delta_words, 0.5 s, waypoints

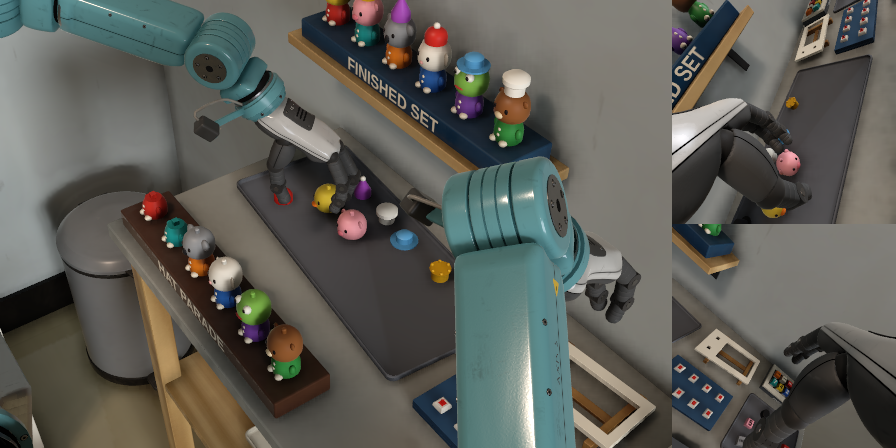R 187 582 518, 0 100 0, 82 0 57, 96, tips 15 -12 123, 21 106 124, 4 106 125. L -35 739 886, -1 100 0, -99 -1 13, 51, tips 15 -14 124, 24 -79 125, 7 -80 125. Base. Camera 832, 0 66 75, 100 0 0

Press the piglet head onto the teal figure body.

R right 0 tipaway 0 L right 54 down 33 away 29 cw 2 open 1t500500500i500499500m500500500
